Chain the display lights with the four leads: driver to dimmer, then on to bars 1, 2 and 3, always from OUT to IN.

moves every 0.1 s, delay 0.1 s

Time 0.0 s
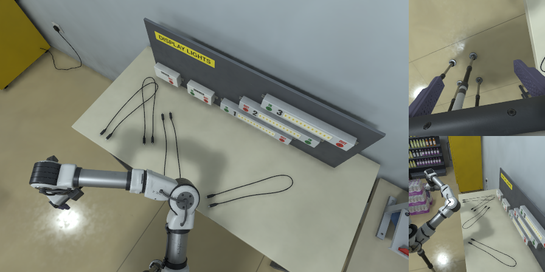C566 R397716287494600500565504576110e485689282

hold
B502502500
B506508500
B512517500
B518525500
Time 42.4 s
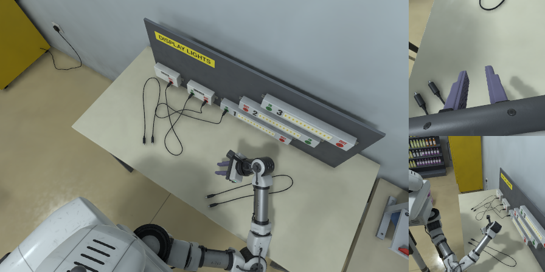C566 R515762320433574508512500599027e547754232

R503511460500467499500e507458488
R503510467500473499500e504466490
R502507476500480499500e502475494
R501504487500489500500e501487497
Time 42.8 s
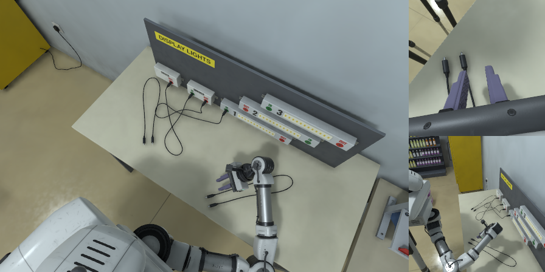C566 R516767305436575481470500596027e548740227

Re501494501
hold
hold
hold
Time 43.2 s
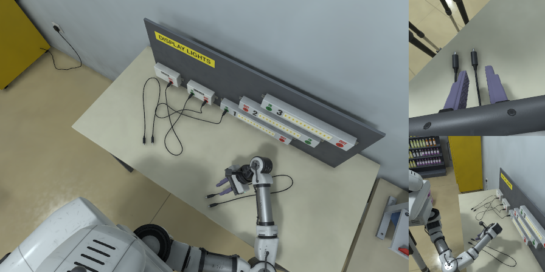C566 R516767303438574476464500593027e549739227

R493506497500502499500e498495490
R485513493500504499500e497489484
R481517491500505499500e496483481
R482517492500505500500e496484484
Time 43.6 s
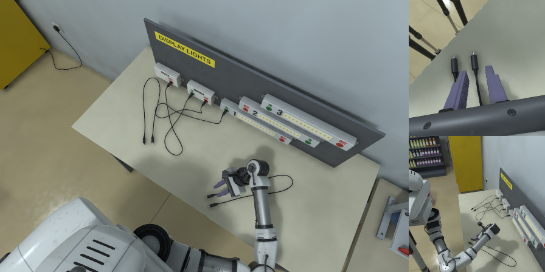C566 R512772300437575479468500595027e548735222

R486515494
R490514495500502500500
R495508498
hold
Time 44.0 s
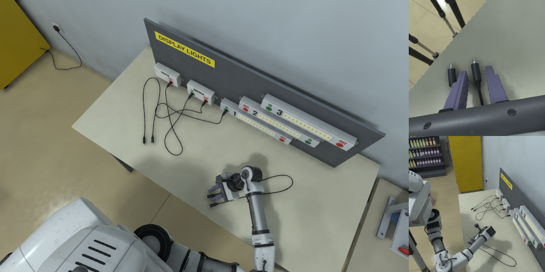C566 R507777298437575481472500596027e547734219

hold
R500500500500500500473
hold
hold
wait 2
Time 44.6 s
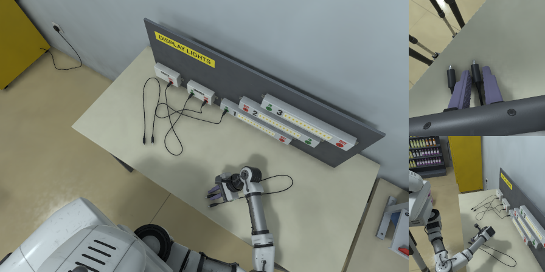C566 R507777298437575481472500596012e547734219

hold
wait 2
R502486501500502500500
R505473504500506500500
R514469510500516500500
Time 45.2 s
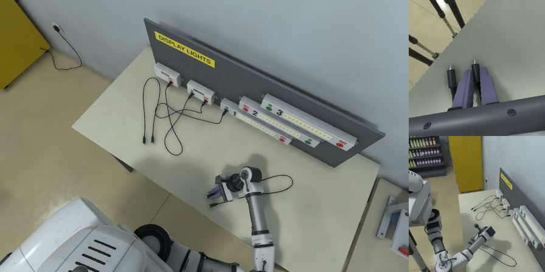C566 R508773299436575482473500596012e547732218

R521475517500525500500
R527483521500531500500
R529488522501533500500e492492482
R530492522501534500500e491491481
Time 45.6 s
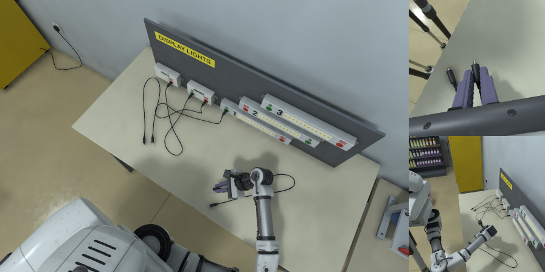C566 R516764306434575505508500600012e544728212

R532495523500535500500e491492481
R533497523500536500500e491492483
R535497523500537500500e491490484
R535497522501537500500e491485487
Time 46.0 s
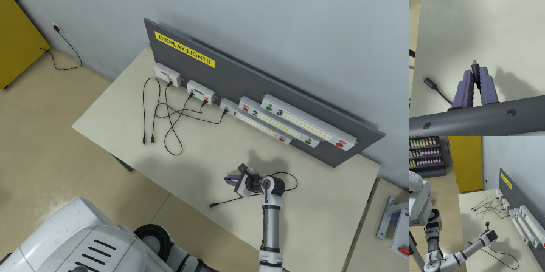C566 R529762315445575536554500584012e541724206

R536498522501536500500e492482490
R536498522500536499500e493477494
R537498521500536499500e493471497
R536498520500536499500
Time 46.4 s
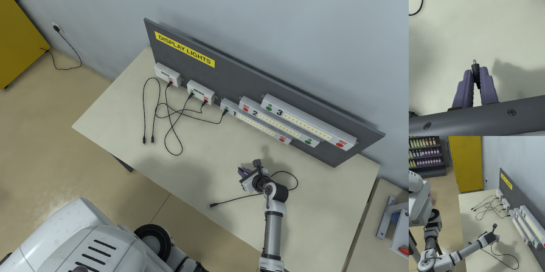C566 R543761325469575558588500547012e538715203

R536498520500535499500
R536498520500534499500e496458518
R537499520500533500500e500468522
R537500520500531500500e504476527
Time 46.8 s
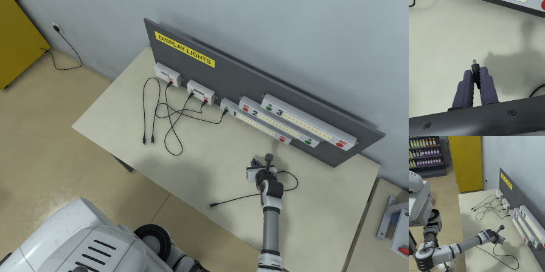C566 R556760332496575566600500506012e537703207

R538501521500530499500e507482531
R538502523500528499500e512494534
R538502525500525499500e516508534
R533504523500518499500e517518530
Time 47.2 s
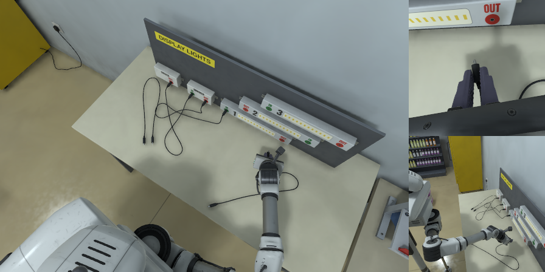C566 R573760342526575561592501461012e541698222

R526505519499511499500e513516524
R515504511
hold
R500500501500500500500
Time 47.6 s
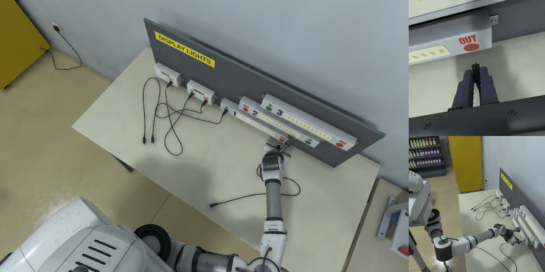C566 R582761349534575557586500449012e544702228

hold
hold
R500501500
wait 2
R500501500
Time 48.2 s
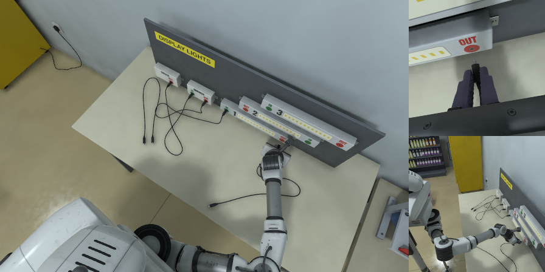C566 R582762349534575557586500448012e544702228

hold
hold
hold
R502499504
R504498508500501500500
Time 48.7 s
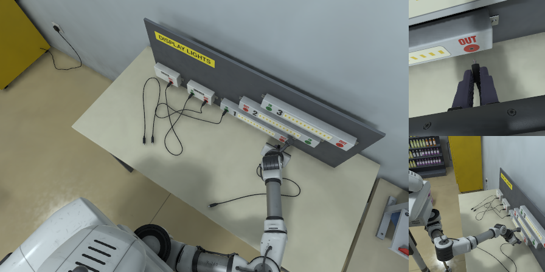C566 R582762350534575557586500448012e545702229

R505498510
R505499509
R505500507
R504500506
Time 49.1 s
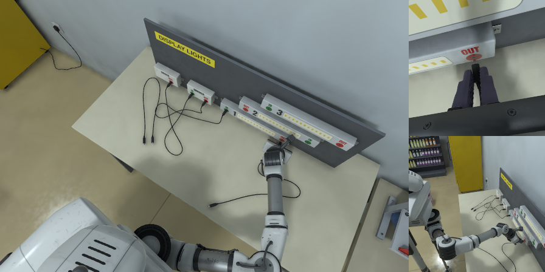C566 R584761353535575556585500448012e546703233

R504499506
R505499508
R506500509
R507500510
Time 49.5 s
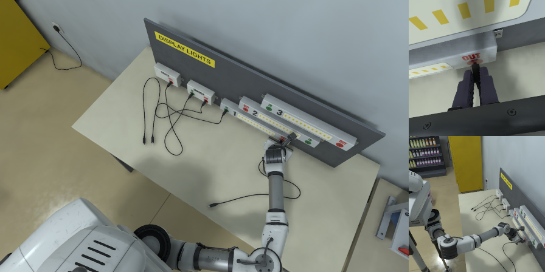C566 R585761355534576556585500448012e546703234

hold
R505500507
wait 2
R502500503501500499515
R501500500501500500500
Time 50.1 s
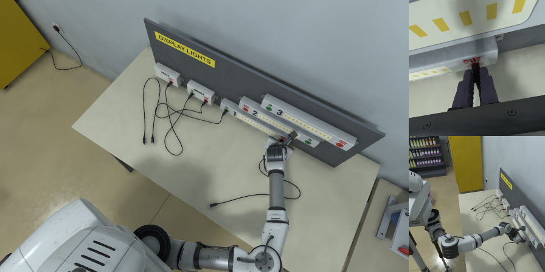C566 R585761356534576555585500448012e546704236

R500500500
hold
hold
hold
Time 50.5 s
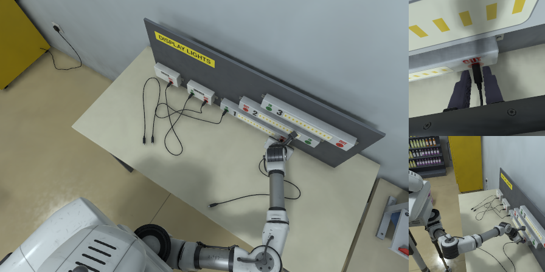C566 R585761356534576556585500448027e546704236

hold
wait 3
R500499500
hold
R500499500
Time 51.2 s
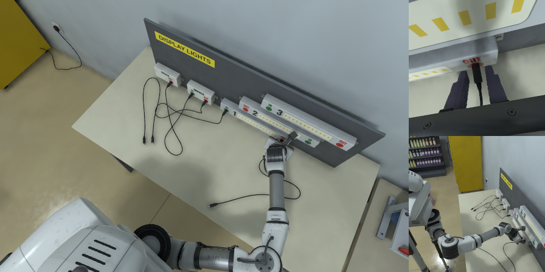C566 R585761356534576556585501448027e546704235

hold
hold
R495491492
R488482483499498500500e496500478
R479478475499490499500e495507465
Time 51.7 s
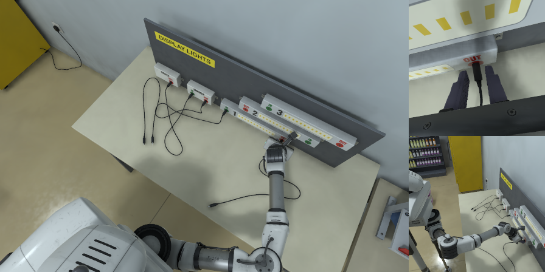C566 R583757353533576556586500448027e545703232

R472483471500482500500
R468491472500474500500
R467496474500470500500
R467501476500467501500
